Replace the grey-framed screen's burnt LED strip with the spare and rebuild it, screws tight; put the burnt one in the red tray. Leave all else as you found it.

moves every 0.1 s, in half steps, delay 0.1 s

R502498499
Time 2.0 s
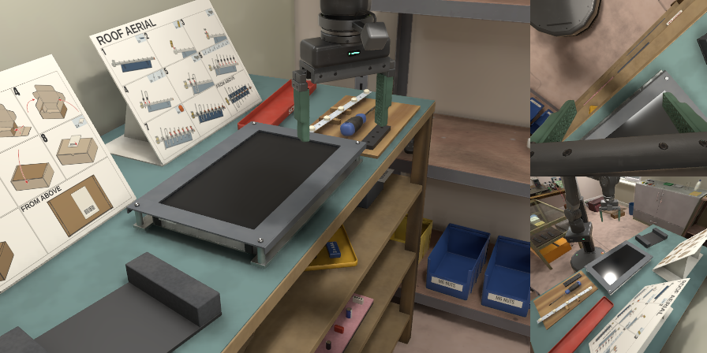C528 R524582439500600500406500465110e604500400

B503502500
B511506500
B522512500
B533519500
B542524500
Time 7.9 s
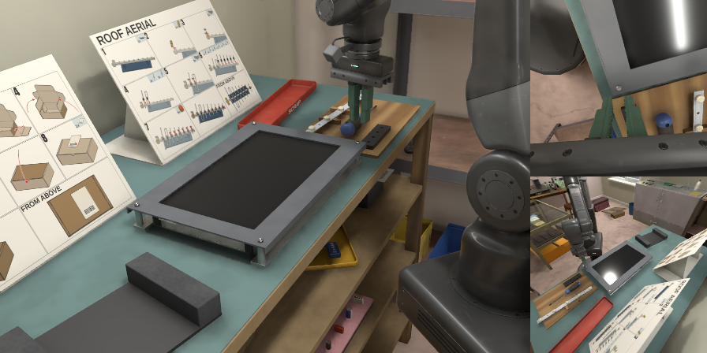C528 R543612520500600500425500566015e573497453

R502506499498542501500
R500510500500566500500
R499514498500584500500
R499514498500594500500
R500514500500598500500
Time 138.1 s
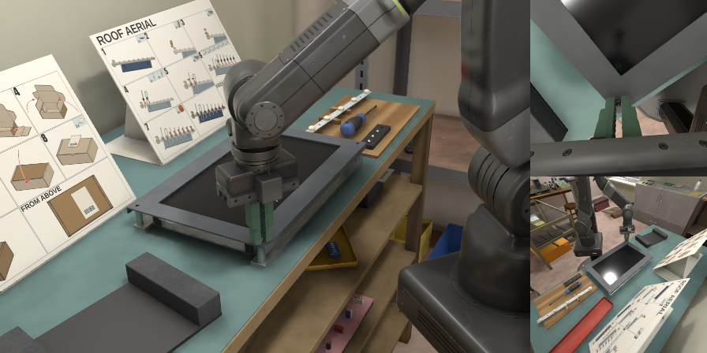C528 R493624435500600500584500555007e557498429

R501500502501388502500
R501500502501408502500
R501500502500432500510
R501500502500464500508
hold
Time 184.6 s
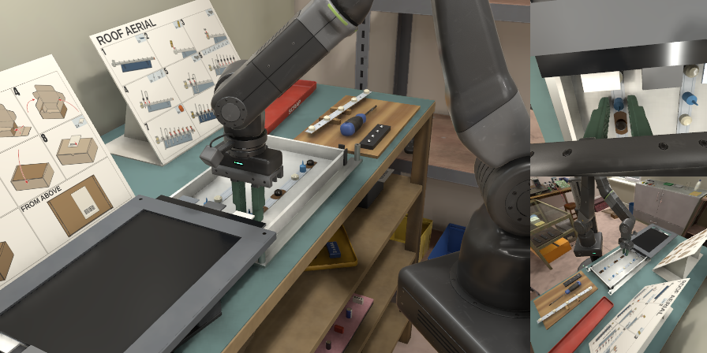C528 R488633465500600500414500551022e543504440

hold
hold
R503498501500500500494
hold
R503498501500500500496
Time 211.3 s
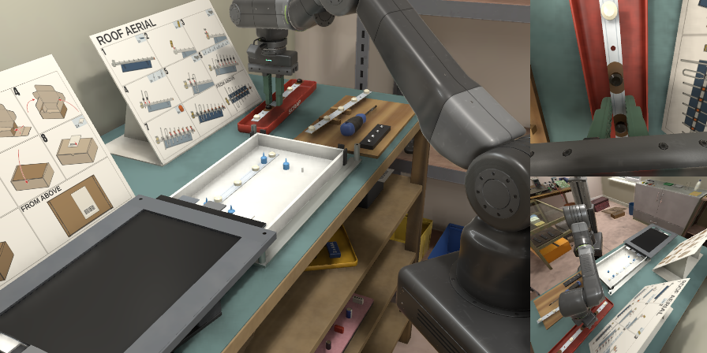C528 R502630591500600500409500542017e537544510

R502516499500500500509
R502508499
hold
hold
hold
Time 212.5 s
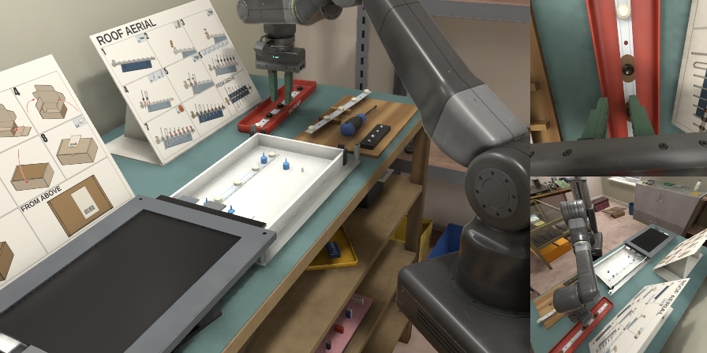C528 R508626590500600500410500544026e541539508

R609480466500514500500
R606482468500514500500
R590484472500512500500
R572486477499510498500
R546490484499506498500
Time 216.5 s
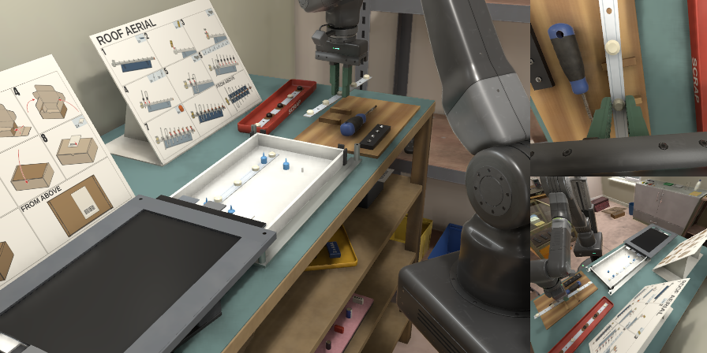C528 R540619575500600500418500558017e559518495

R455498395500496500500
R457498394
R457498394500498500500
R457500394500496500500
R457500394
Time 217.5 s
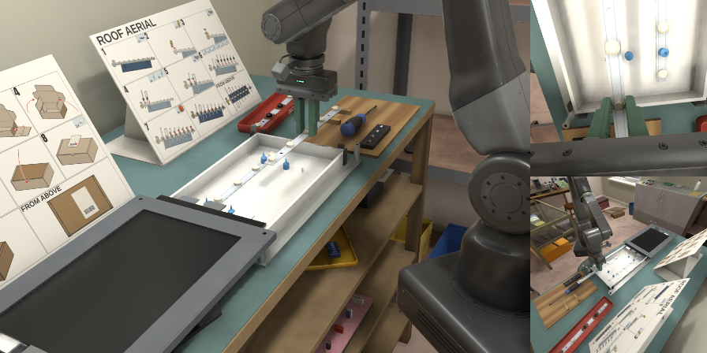C528 R517619522500600500415500553017e557502460

R458500400500496500500
R464510420
R472522440
R480532459
R484534470
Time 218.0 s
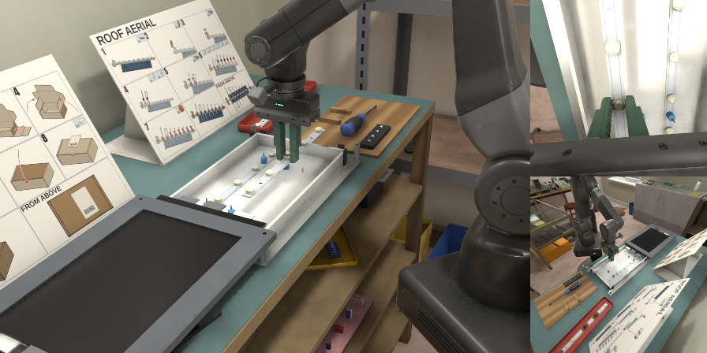C528 R505621495500600501414500550017e556500450

R487530475
R489524476
R489518479
R491512484
hold
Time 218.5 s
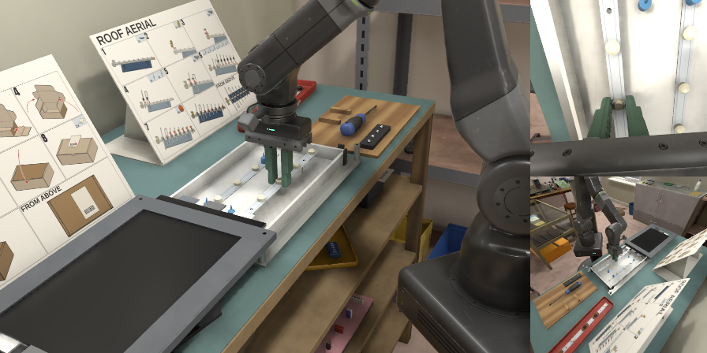C528 R501629488500600500414500550017e550502449

hold
hold
hold
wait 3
R503504501
R503510501
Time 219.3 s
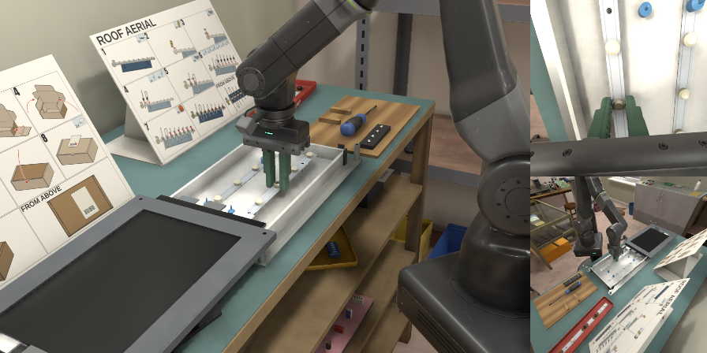C528 R501630487500600500414500550017e550502449

R503514501
R503512501
R502510499
R502508499500500500508
hold
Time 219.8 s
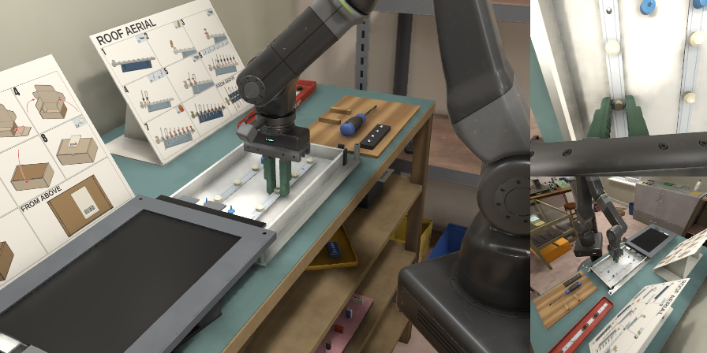C528 R501633487500600500414500550017e547503450

hold
hold
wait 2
R501482502
R503466505
R509466529
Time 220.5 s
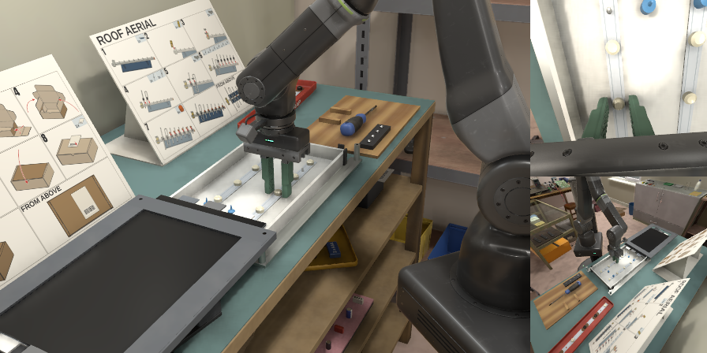C528 R501632487500600500414500550025e548503450

R512474557
R517482582
R520490592500500500497
R518494581
R513494563
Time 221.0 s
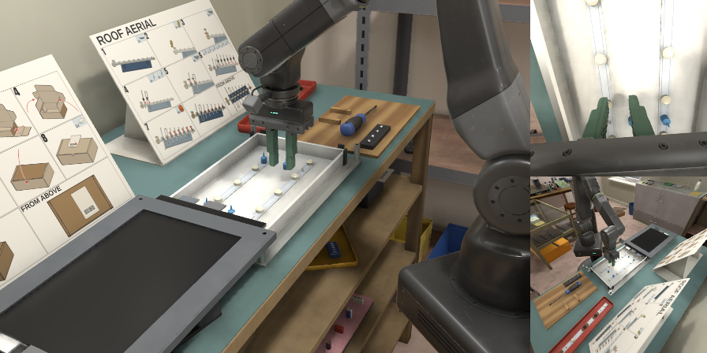C528 R504626504500600500414500550025e551503456

R510496540
R505498522
R502498508
hold
hold
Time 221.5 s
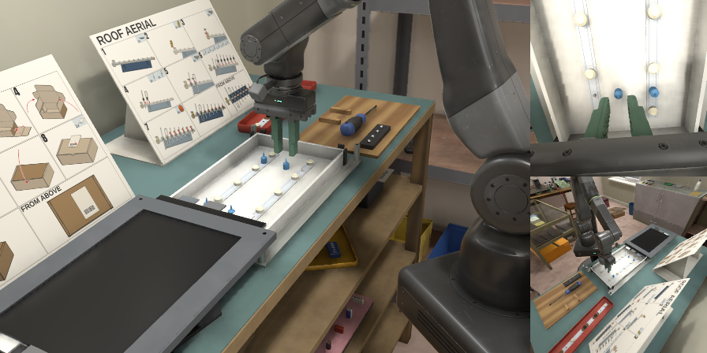C528 R506625514500600500414500550022e550505461

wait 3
R502510499
R502522499
R502530499
R502530499
R502522499
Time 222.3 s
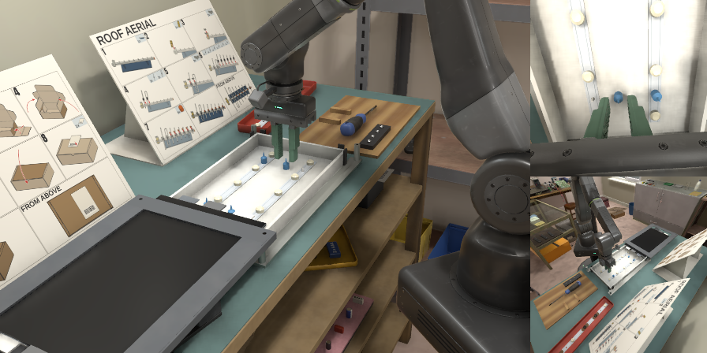C528 R506629514500600500414500550022e548506463

R502512499
hold
hold
R502500499500500500494
hold
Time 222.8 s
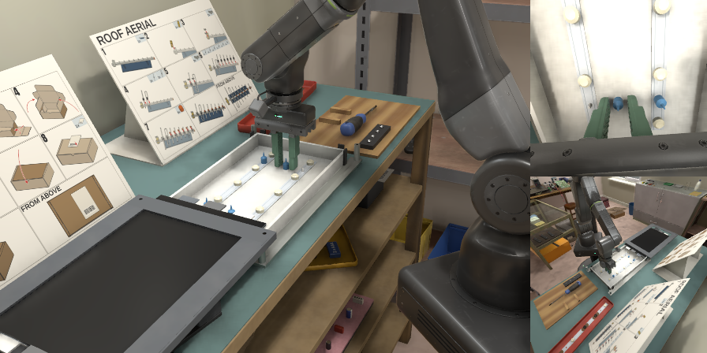C528 R506633514500600500414500550022e546507464

hold
hold
hold
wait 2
R502498499501500502494
hold
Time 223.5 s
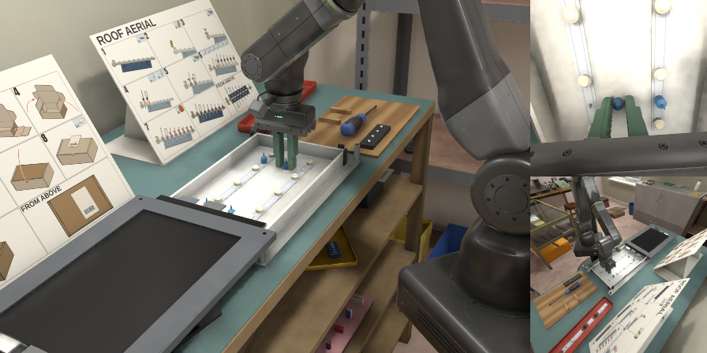C528 R506633514500600500414500550016e546507464

R502498499500500500496
hold
hold
hold
hold
R502486499
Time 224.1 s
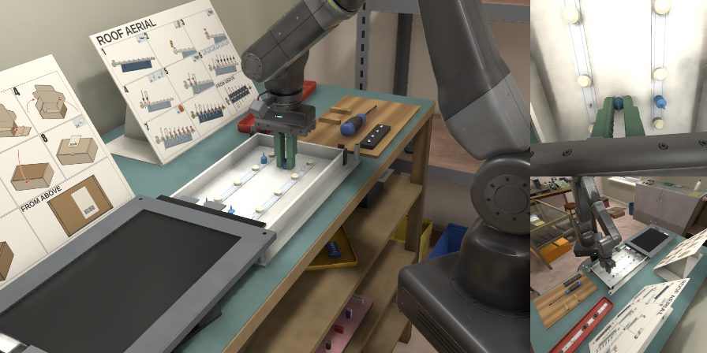C528 R506633514500600500414500550012e546507464

R505472497
R514468492
R523474488
R532482483
R535488481
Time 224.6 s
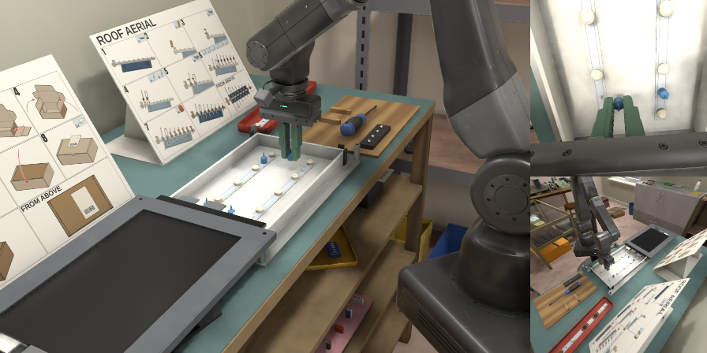C528 R508628512500600500414500550012e550504461

R528494485
R516496491
R507498496
hold
hold
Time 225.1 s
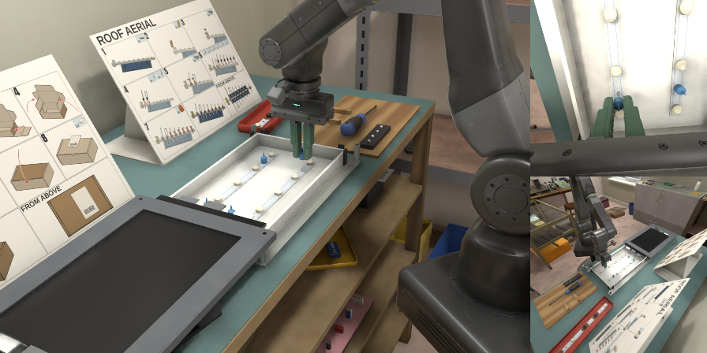C528 R514626509500600500414500550012e555502458

hold
R502510499
R502520499
R500522500
R500516500
R502510499
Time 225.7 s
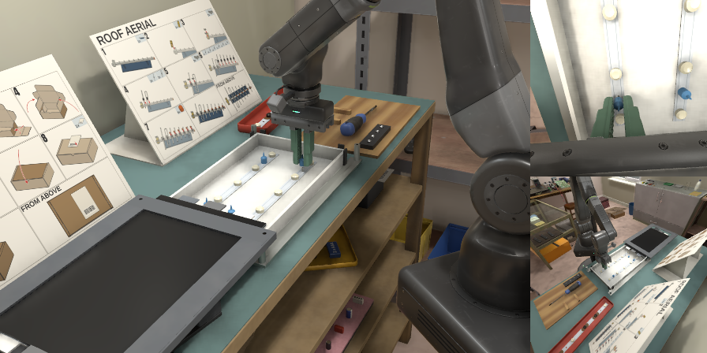C528 R514629509500600500414500550012e553503460

R502506499
R502504499
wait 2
R502506499
R502510499
R502512499
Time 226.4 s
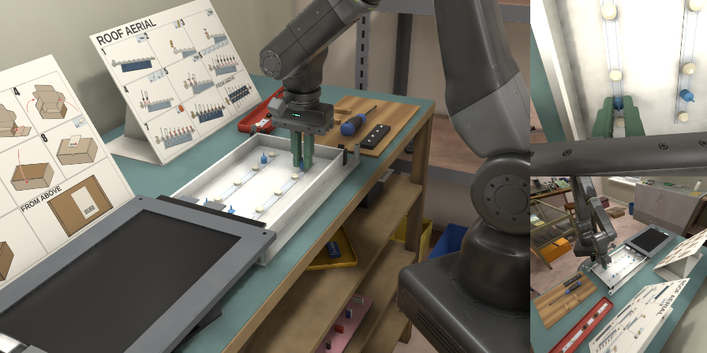C528 R514631509500600500414500550012e552504461

R502514499
R502514499
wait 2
R502506499
R502500499500500500510
R502498499500500500505
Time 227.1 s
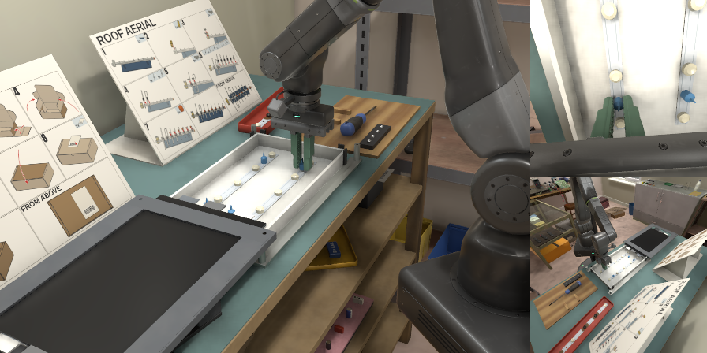C528 R514632509500600500414500550012e552504461

hold
hold
hold
hold
hold
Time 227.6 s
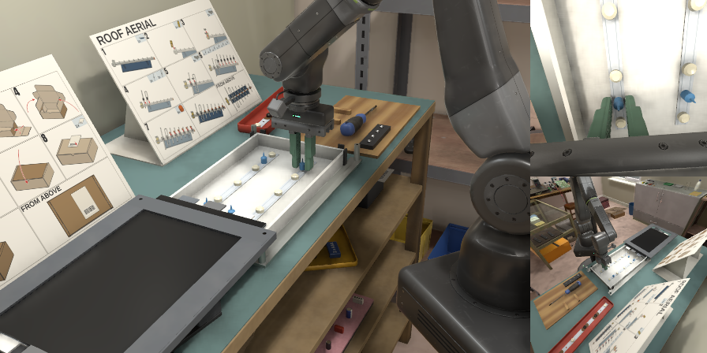C528 R514632509500600500414500550017e552504461

hold
R502490499
R502482499
R502480499
R500486500
R500492500
hold
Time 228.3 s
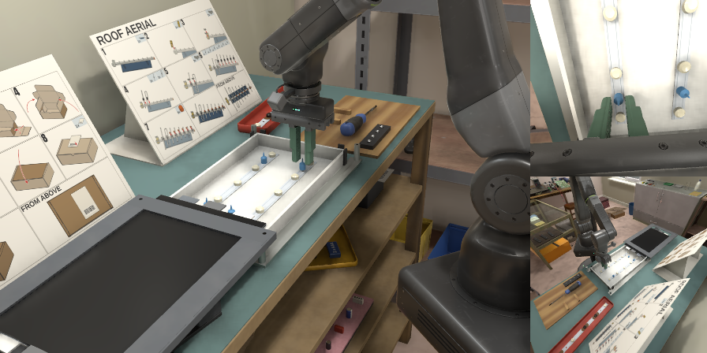C528 R514628509500600500414499550017e554503459

hold
R502500499500500500494
hold
hold
R502498499500500500496
hold
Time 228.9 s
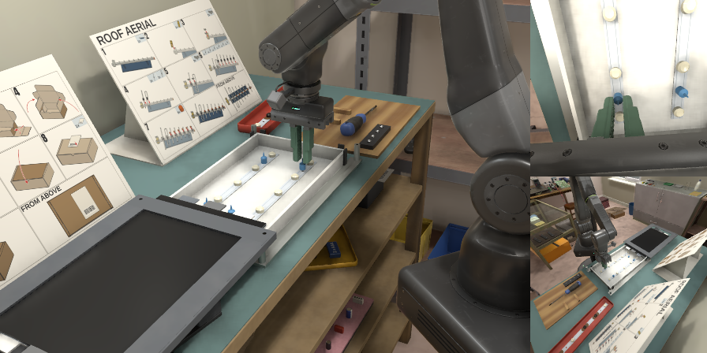C528 R514628509500600500414500550011e554503459

hold
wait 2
R502504499
R502510499
R502512499
R502510499
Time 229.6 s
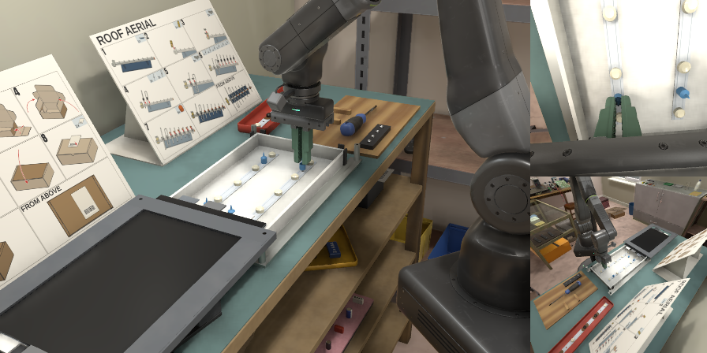C528 R514629509500600500414500550007e553503459

R502514499
R502518499
hold
hold
hold
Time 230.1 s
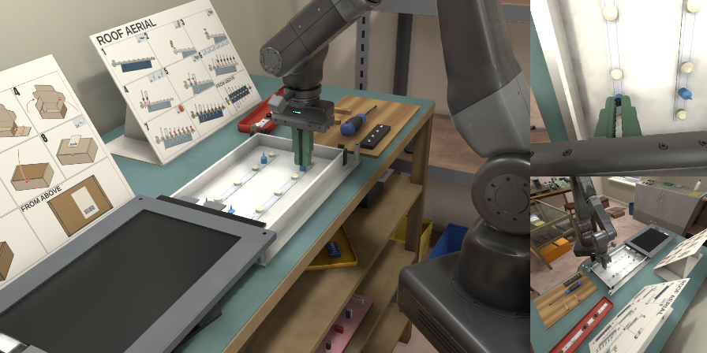C528 R514630509500600501413500550007e553503460

hold
R500502500
R500496500500500500507
hold
R502496499
hold
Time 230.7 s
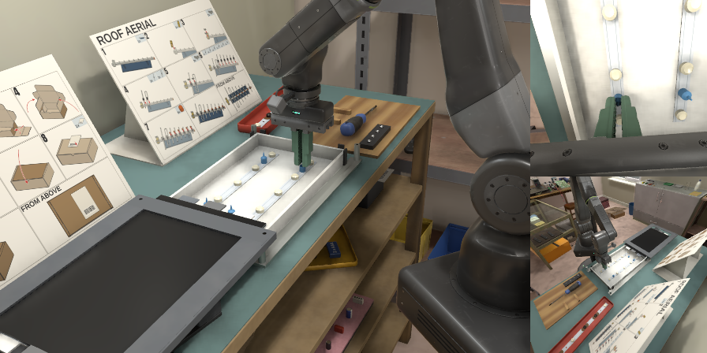C528 R514630509500600500413500550011e553503460

hold
hold
R500482500
R497466495
R481468474
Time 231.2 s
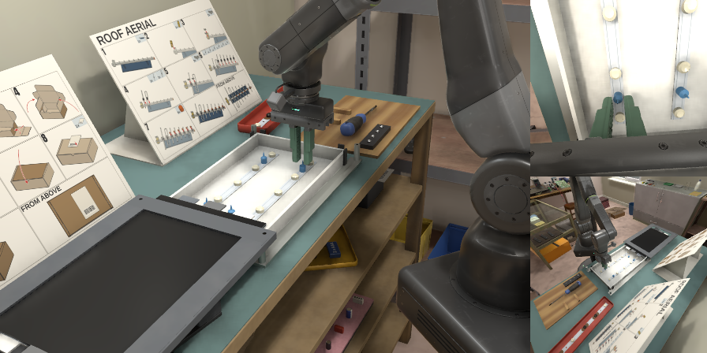C528 R514627509500600501413500550014e554503459

R460480451
R443492431
R435500421498500501508
R432504416
R431504417
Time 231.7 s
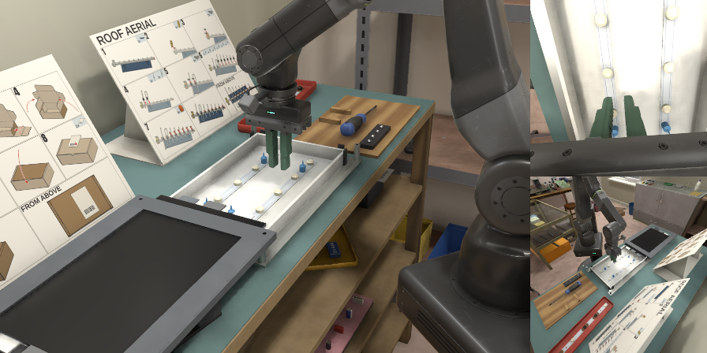C528 R500624493500600500414500550014e553501451

R431504419
R436504423
R446504434
R456502448
R473500467
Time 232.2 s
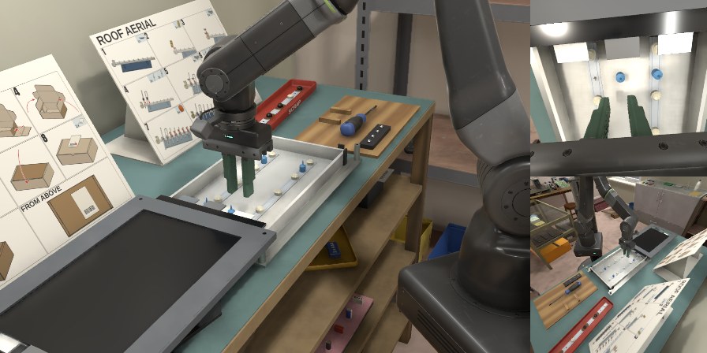C528 R483625473500600500414500550022e545503444

R486500483
R496500493
hold
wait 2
R502510499
R502524499
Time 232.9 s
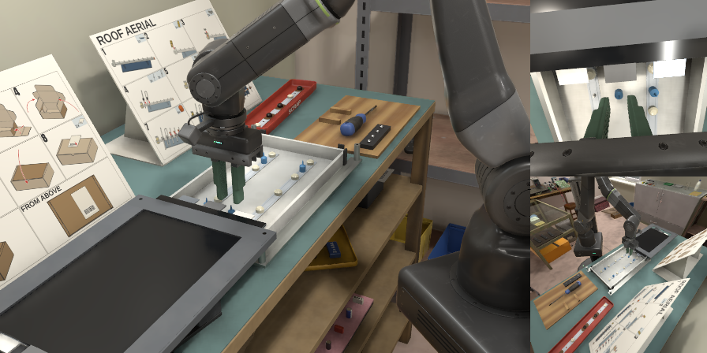C528 R480625470500600500414500550022e543504442

R501530502
R501530502
R503522501
R502512499
hold
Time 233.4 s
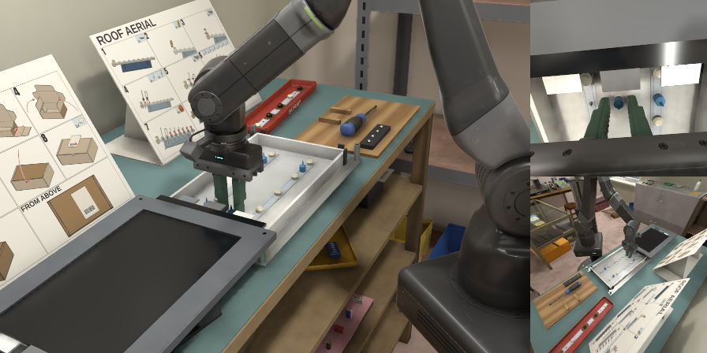C528 R480632470500600500414500550022e538506443

hold
R501500502500500500494
hold
hold
R502498499
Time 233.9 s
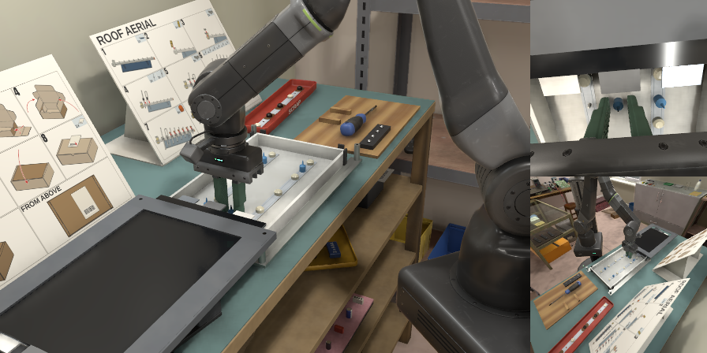C528 R480633470500600500414500550022e537507443

hold
R502498499500500500494
hold
R503498501500500500496
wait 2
R502500499
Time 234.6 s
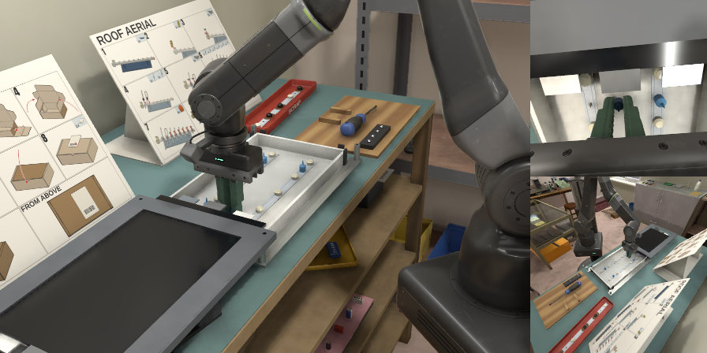C528 R480633470500600500414500550012e538507443

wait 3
R502486499
R504472498
R512468493
R523474488
R532482483
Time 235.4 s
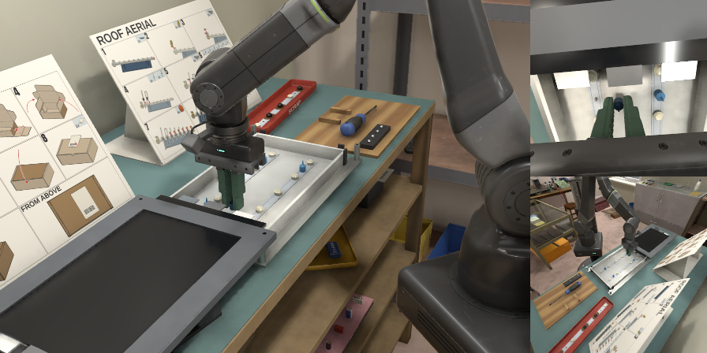C528 R482628469500600500414500550012e541505442

R535488481
R526494486
R516496491
R509498495
hold
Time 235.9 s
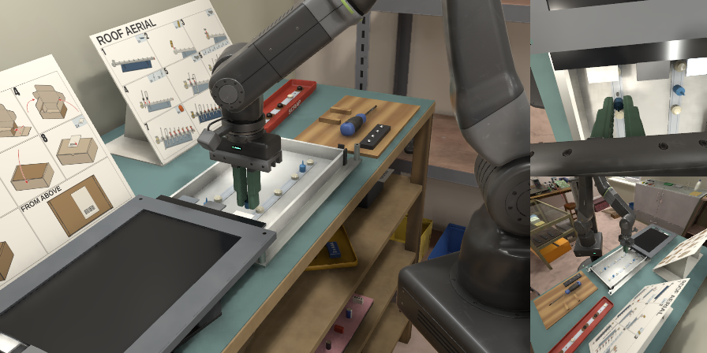C528 R488626465500600500414500550012e548502440

hold
hold
R500510500
R500522500
R501522502
R501514502
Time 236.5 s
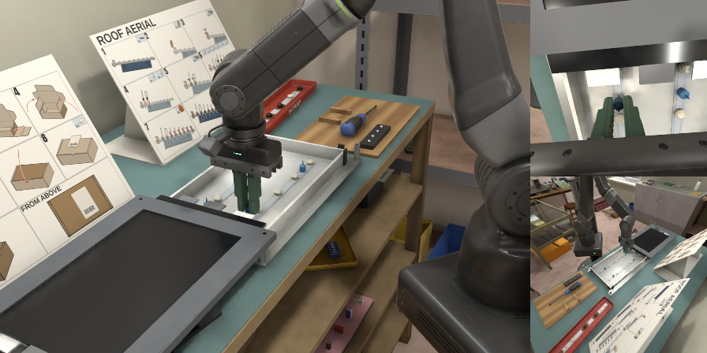C528 R488628465500600500414500550012e546502440

R503510501
R502508499
R502504499
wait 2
R503506501
R503510501
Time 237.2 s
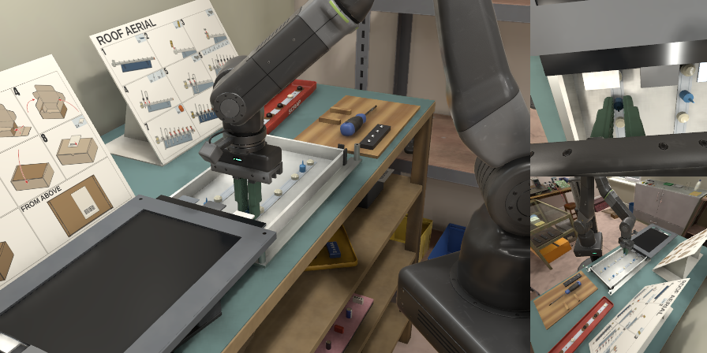C528 R488631465500600500414500550012e544503440

R502512499
R500514500
hold
hold
hold
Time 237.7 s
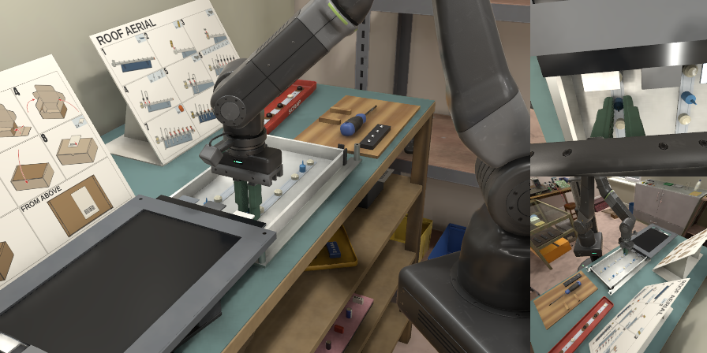C528 R488632465500600500414500550012e543504440

hold
R500506500500500500510
R500504500
hold
hold
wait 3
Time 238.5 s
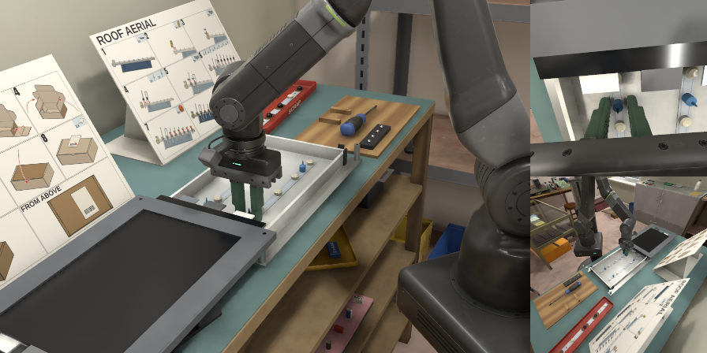C528 R488633465500600500414500550022e543504440

R503498501
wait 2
R502478499
R502458499
R502444499
R498442496
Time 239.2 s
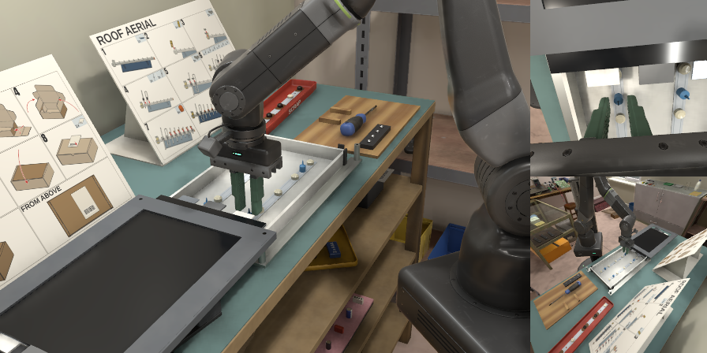C528 R488627465500600500414500550022e546502440

R481444478
R461454457
R440474435
R426490422498500501521
R421498415
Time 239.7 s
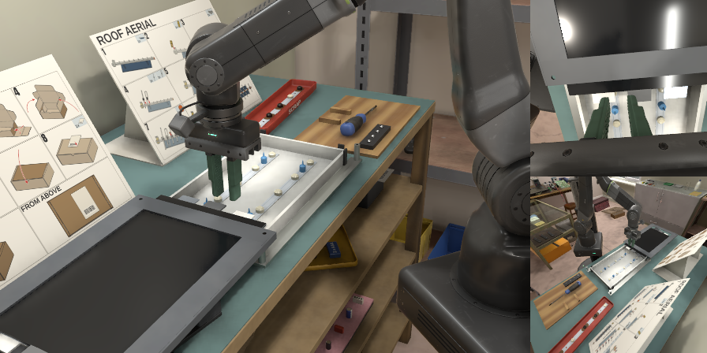C528 R478616454500600500413500550022e550501436

R420498414
R421498413
R421498413
R420498414
R421496415
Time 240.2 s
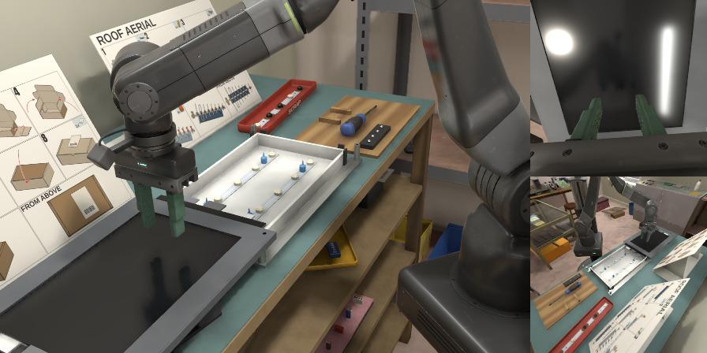C528 R455615430500600500414500550043e536507427

R421496415
R421498415
R421498415
R421496415
R422496415
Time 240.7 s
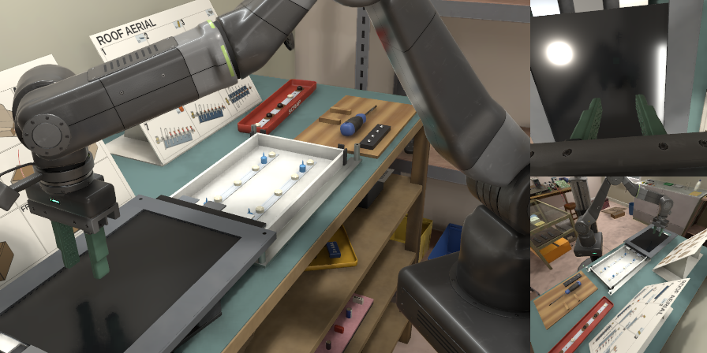C528 R433615406500600500414500550043e520519415

R423498416
R432498428
R446498441
R464498463
R482498480
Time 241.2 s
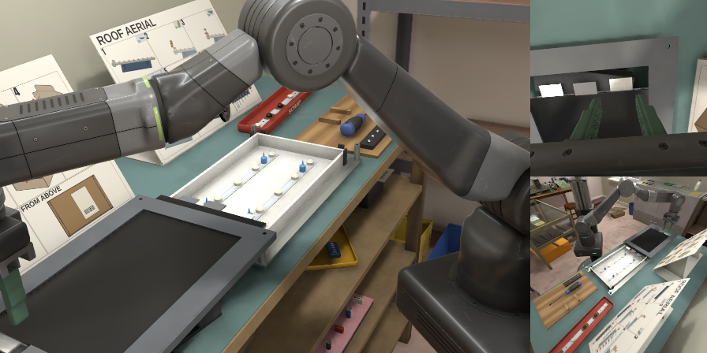C528 R416614388500600500414500550043e506538404

R494498492
R499498498498500501500
hold
R502498504
R502502504
